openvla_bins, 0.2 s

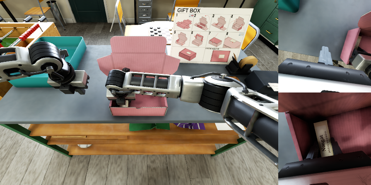R -71 37 590, 1 35 94, 100 0 0, 39. L -233 -5 502, 0 39 92, 100 0 1, 0. Base. Head 0 52. Camera 1346, 0 -62 -78

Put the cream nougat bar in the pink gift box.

128 129 129 128 128 128 68 128 128 128 128 128 128 0 128 128 128 128 128
